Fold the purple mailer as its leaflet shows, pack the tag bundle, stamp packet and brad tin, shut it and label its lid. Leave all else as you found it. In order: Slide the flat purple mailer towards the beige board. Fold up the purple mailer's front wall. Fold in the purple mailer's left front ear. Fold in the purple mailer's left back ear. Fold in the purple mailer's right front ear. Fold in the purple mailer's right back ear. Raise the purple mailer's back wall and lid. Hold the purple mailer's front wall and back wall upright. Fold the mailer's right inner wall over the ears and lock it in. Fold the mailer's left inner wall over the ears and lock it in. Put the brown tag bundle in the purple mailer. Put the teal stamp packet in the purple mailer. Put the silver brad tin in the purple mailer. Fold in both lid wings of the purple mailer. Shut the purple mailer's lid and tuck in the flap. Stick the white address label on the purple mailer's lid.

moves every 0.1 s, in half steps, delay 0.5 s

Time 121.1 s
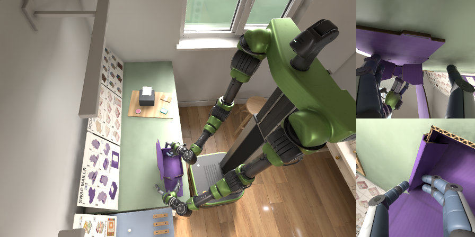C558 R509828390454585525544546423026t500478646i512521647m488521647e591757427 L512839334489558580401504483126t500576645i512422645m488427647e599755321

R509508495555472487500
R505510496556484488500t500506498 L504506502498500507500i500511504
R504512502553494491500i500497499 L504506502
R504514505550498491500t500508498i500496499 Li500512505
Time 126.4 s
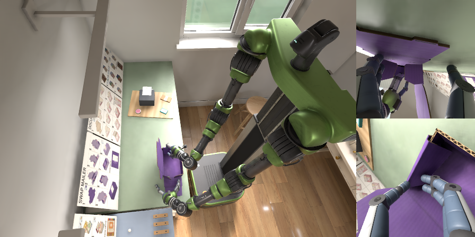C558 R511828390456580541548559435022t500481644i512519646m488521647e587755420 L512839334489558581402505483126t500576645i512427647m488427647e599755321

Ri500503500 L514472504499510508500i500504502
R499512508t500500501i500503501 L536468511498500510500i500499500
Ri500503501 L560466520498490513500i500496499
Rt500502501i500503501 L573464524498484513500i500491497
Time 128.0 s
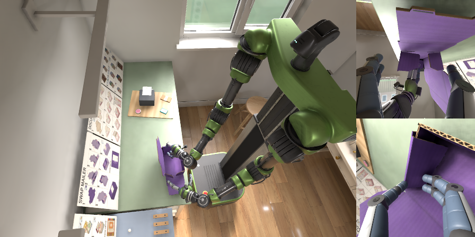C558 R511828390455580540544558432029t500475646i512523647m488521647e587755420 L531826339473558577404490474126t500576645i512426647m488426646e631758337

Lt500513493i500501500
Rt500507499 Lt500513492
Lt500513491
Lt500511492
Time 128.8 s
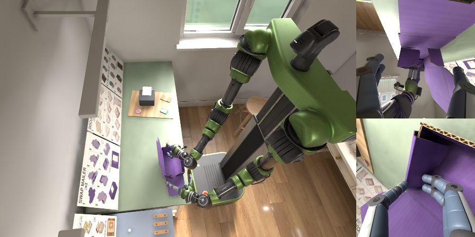C558 R511828390455580540544558432027t500477645i512522647m488521647e587755420 L531826339473558577404490474126t500590637i512428647m488428646e631758337

Lt500502498
Rt500508499 Lt500503497
hold
Lt500501499
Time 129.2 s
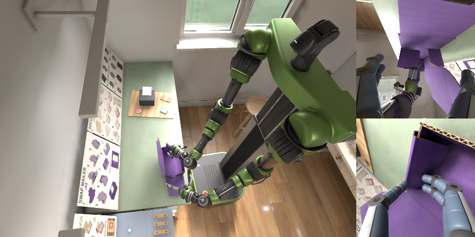C558 R511828390455580540544558432026t500477645i512521647m488521647e587755420 L531826339473558577404490474126t500601629i512428647m488428646e631758337

hold
Ri500500499 L501502507
L500510524500496500500
L503520543500492500500
L503526556500490500500
L502528557500490500500
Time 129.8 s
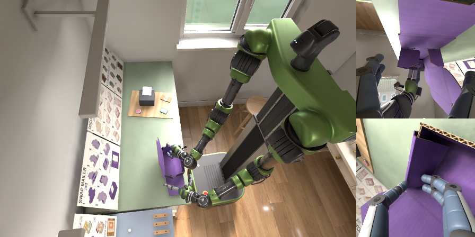C558 R511828390455580540544559432026t500478646i512520647m488521647e587755420 L531826339473558577404490474126t500603627i512428647m488428646e631758337

Rt500507498i500501501 L492528552500492500500
L483528541502498499500
L474520528502508493500
L472512519502516487500
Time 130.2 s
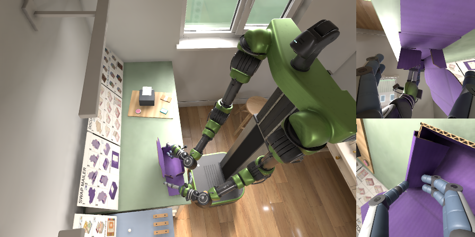C558 R511828390455580540544559432026t500478646i512520646m488521647e587755420 L531829344471558576405490471126t500603627i512428647m488428646e634757337

L469504513503522485500
L471500512503522485500
Rt500506499 L475496508502516487500
L483496504502510493500
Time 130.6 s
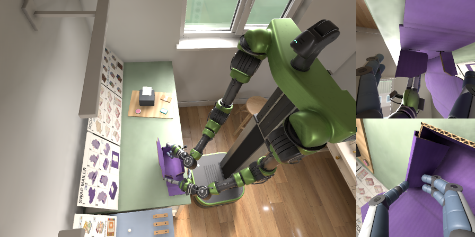C558 R510828390455580539544558432025t500478645i512521647m488521647e587755420 L529833351470558576405492469126t500603627i512428647m488428646e633758335

hold
Rt500505499 Lm500501501
Lm500504502
Lm500504502
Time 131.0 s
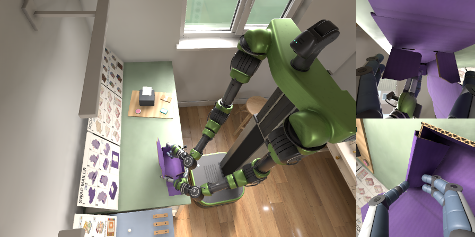C558 R510828390455580540544558432025t500479645i512521647m488521647e587755420 L524834353484559579402500480126t500603627i512428647m488428646e623758332

Lm500504502
hold
Lm500502501
Rt500505500 Lm500501501
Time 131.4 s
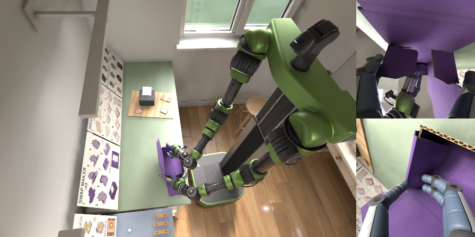C558 R510828390455580539544558432025t500478645i512521647m488521647e587755420 L523834353486558580402501482126t500603627i512428647m488427646e621758332

L498498504m500499500
Lm500499499
Rt500504499 Lm500497498
Lm500497498
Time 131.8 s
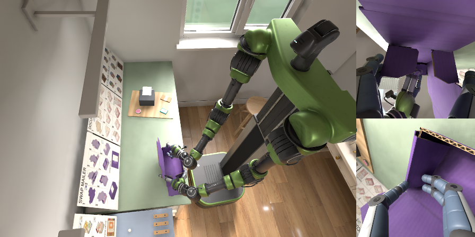C558 R510828390455580539544558432025t500478645i512521647m488521647e587755420 L523834353486558580402501482126t500603627i512428647m488429647e621758332

Lm500498498
Lm500501500
Lm500504501
Lt500486511i500503500m500504502
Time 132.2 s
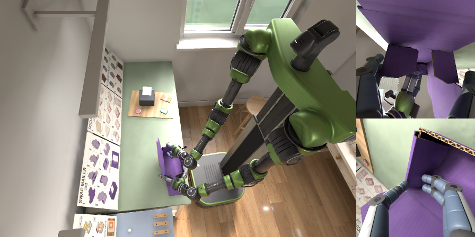C558 R511828390455580539544558432026t500478646i512521647m488521647e587755420 L523833354486558580402501482126t500603627i512428647m488427646e621758332

Lt500462519i500512500
Lt500463516
Lt500480509i500511500
Lt500494504i500503502m500505502
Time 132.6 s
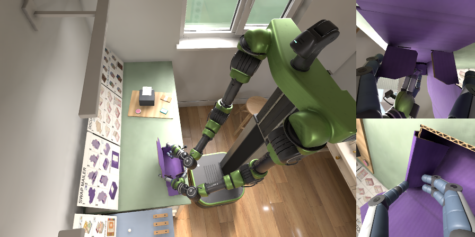C558 R511828390455580539545558432026t500478645i512521647m488521647e587755420 L523833354486558580402501482126t500603627i512428647m488425645e621758332

L503500503499502498500t500494504i500509503m500508502
Rt500506500 L503500503t500487505i500516504m500513503
Lt500488504i500517503m500510502
L501502504t500487504i500518503
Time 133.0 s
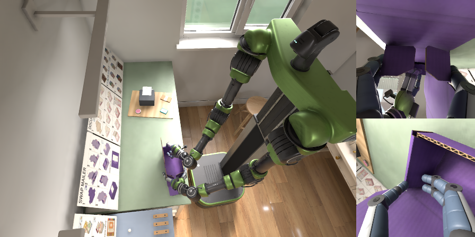C558 R511828390455580540544558432027t500477645i512521647m488521647e587755420 L523833353486558580402501482123t500572644i512435646m488428647e621758332

Rt500506499i500500499 Lt500488503m500505501
hold
L501502504
Rt500507498
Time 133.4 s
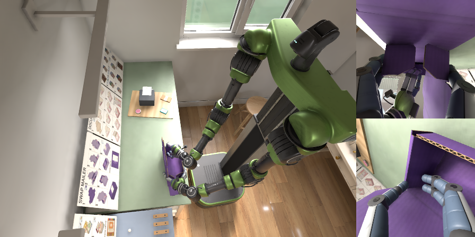C558 R511828390455580540544558432027t500477646i512521647m488521647e587755420 L523833353486559580402502482120t500573645i512436648m488435648e621758332

Ri500500501 Lt500490504i500518503m500506502
hold
R501504507494500500500
R499496508484502506500
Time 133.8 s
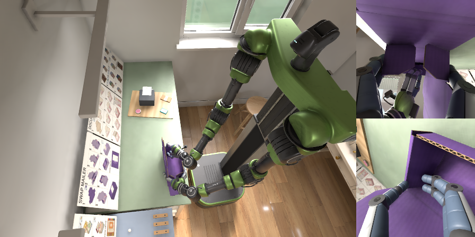C558 R511828390455580540544559432027t500477646i512521646m488521647e587755420 L523834353486559580402502482119t500572645i512436648m488435648e621758332

R498492513477508510500
R496496517474512509500
R497500515480506504500t500503499
R503508513492484494500t500501500
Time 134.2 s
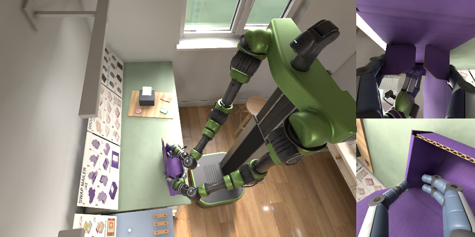C558 R511828390455580539544558432026t500478646i512521647m488521647e587755420 L523834353486559580402502482120t500573645i512437648m488435648e621758332

R508512509507462486500t500499501
R511514509524450482500t500497501
R509514508540454482500t500497501
R508516506552464484500t500497501 Li500518502m500506501
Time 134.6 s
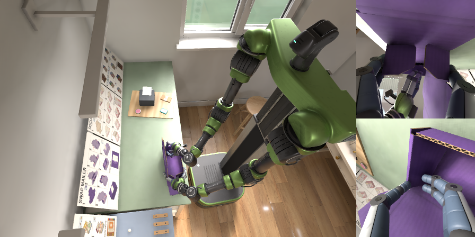C558 R510827392452582531538551423021t500483644i512521647m488521647e590757425 L523834354487559580402502482120t500574645i512437648m488435648e621758332

R505518503560476487500i500499499
R503520503566488491500t500498501
R501516504557496493500
Rt500500501i500498500
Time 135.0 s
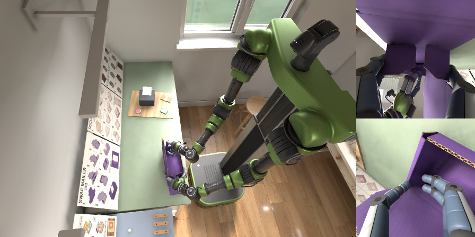C558 R511827392452583528558553438024t500480644i512522647m488521647e594758431 L523834354487559580402502482120t500574645i512437648m488436648e621758332

R501508510515500495500
hold
Ri500497500
hold
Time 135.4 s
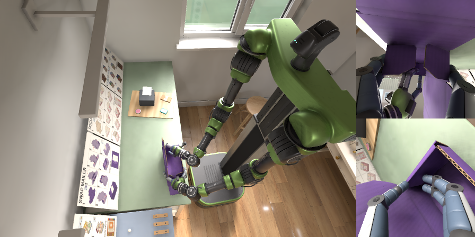C558 R512829392453573550566567465027t500477645i512522646m488521647e588755420 L523834354487559580402502482120t500574645i512437648m488436648e621758332

Rt500502500i500497500
hold
R501504510499500498500t500503500 Lt500487504i500519502m500506502
R499498508488508505500i500497500
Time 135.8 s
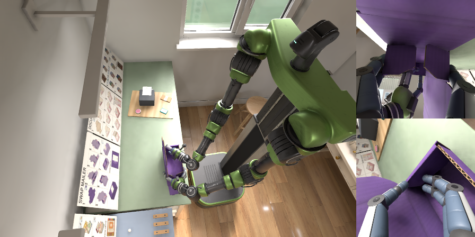C558 R511829392454570554566568469028t500476646i512522647m488521647e587755418 L523834354487559580402502482120t500574645i512437648m488436648e621758332

R498492510474518512500
R495492512453532522500t500503500i500496499
R490492516439542527500 Li500517502m500508502
R490500516444544527500
R491506514462538523500t500501499
R495512510488518510500t500499499
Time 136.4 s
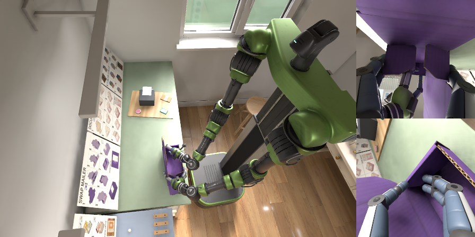C558 R511829392454571553565568465027t500477646i512522647m488521647e587755419 L523834354487559580402502482120t500573645i512437648m488436648e621758332

R500514506510498499500 Li500518502
R504512505526480488500t500498500
R507510505535472483500i500499500
R507506505531474484500
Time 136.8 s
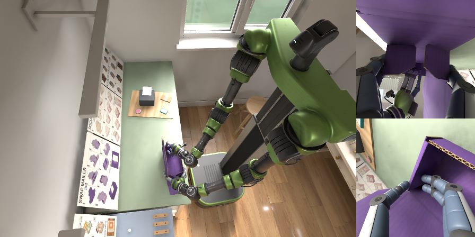C558 R510828394453579539543559432024t500479646i512520646m488521647e588756423 L523834354487559580402502482120t500573645i512437648m488436648e621758332

R507502505522482489500i500499500
Ri500498500
Rt500502500
R502502506i500496500
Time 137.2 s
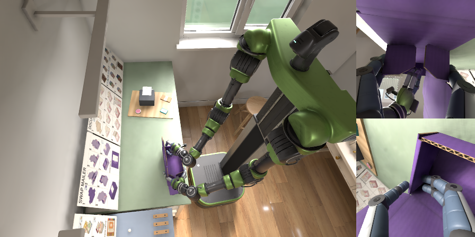C558 R510830395453578542544562435026t500477645i512520646m488521647e587755421 L523834354487559580402502482120t500573645i512437648m488436648e621758332

hold
Rt500503499i500495499
hold
R502502506500500500500i500494499
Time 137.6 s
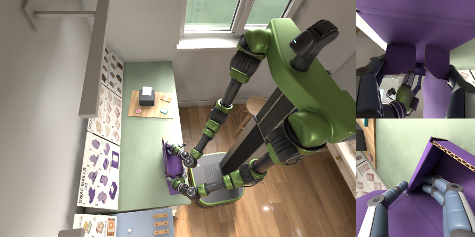C558 R510830395454576547553566446029t500476646i512523647m488521647e587755421 L523834354487559580402502483120t500573645i512437648m488436648e621758332

R504498505494504502500t500503499
R504494505493502501500t500504499
R507490502498488494500i500494499
R509490498508476488500
R510494496521472484500i500493498
R509498495525476486500
Ri500492498
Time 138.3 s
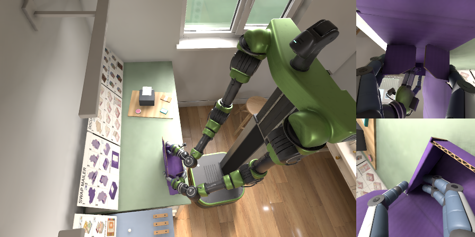C558 R510830395454576546552565444028t500477646i512523647m488521647e588756421 L523834354487559580402502483120t500573645i512437648m488436648e621758332

R504500499512492495500i500491497
Rt500504499
hold
Rt500505499
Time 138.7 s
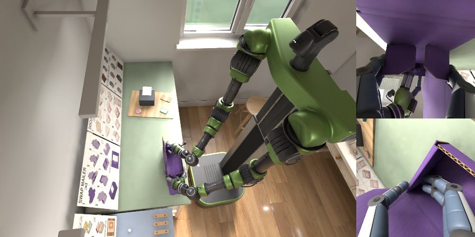C558 R511829394454577544561563453028t500477646i512523648m488521647e590757425 L524834354487559580401502483120t500573645i512437648m488436648e621758332

Ri500491497 Lt500491503i500514502m500506502
Lt500496501i500505501m500502501
Lt500501500i500499500m500499500
Rt500506499i500490497 Lt500502500i500498500m500499500
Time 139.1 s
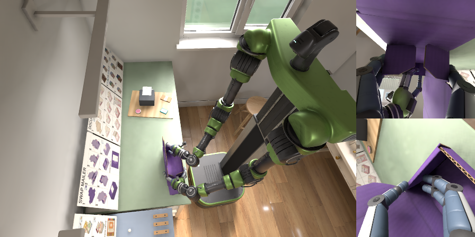C558 R512829394454576546565564459028t500477646i512522647m488521647e590756424 L523834354487559580401502483120t500573645i512437648m488436648e621758332

Lt500502500i500497500m500498500
Lm500498501
hold
hold
Rt500507498
Ri500490497 Lm500503501
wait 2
R501496502493506504500t500508498 Lm500503501
R501492502485510507500 Lm500504501
R501492502485510507500
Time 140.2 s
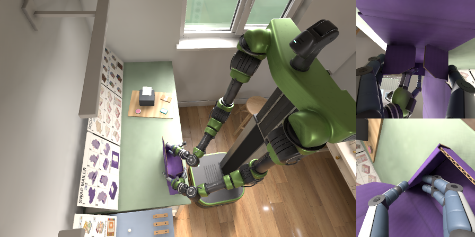C558 R512829394454576547565564460027t500477646i512522647m488521647e590756424 L523834354487559580402502482126t500576644i512432648m488430648e621758332

Rt500506498
Ri500496499
Rt500502499i500498500 Lt500500501m500502501
Ri500499500
Rt500499500i500501500
Ri500502501
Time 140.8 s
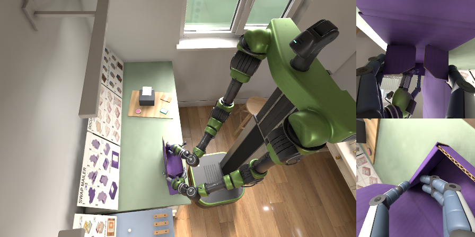C558 R512828394454577544561564452020t500481645i512516645m488521647e590757425 L523834354487559580402502482126t500576644i512432648m488431649e621758332

Rt500498500i500503501 Lt500497501
R501500504t500498501i500503502
Rt500498501i500504501 Lt500496502
R501500504497502500500t500498501 Lt500496502
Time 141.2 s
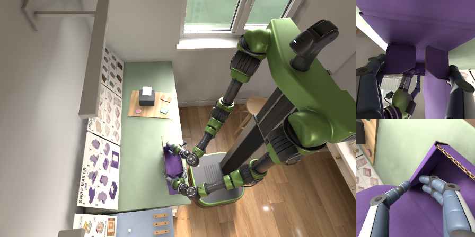C558 R512828394454577544560563452019t500482644i512515645m488521647e590757425 L523834354487559580402502482126t500579644i512432648m488431649e621758332

R500498503481508503500i500503501
R498494504460518508500 Lt500500499i500498501m500499500
R494496505449538520500t500499500i500502501 Lt500501499m500498499
R488500505447558527500i500502500 Li500498500m500498499
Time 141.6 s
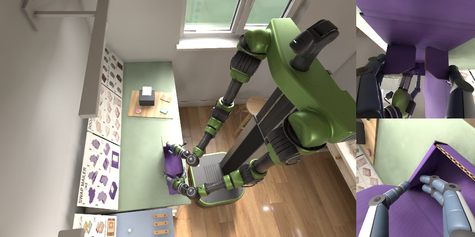C558 R512828394454577544561563452023t500480645i512518646m488521647e591757425 L523834354487559580402502482126t500578644i512432648m488431649e621758332

R489504502462554523500 Li500498499m500496498
R493506501478532511500i500501500 Li500497499m500496498
Li500497499m500496499
Ri500499500 Lm500497499
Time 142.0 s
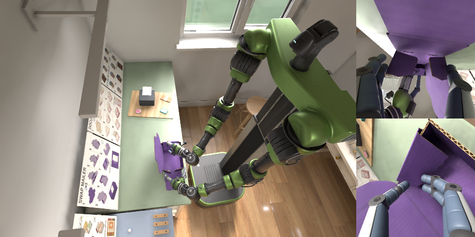C558 R512828394454581536556558440025t500478645i512521647m488521647e592757428 L523834354487559580402502482126t500575646i512431648m488432649e621758332

hold
hold
hold
Li500499500
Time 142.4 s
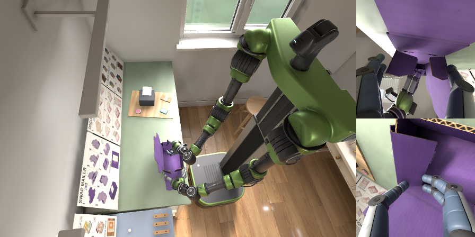C558 R510829394453583531531548418026t500478645i512522647m488521647e589757426 L523834354487559580402502482126t500575645i512428647m488428647e621758332

L500498497
L502496487
L501498470500502500500
L492504454500508500500
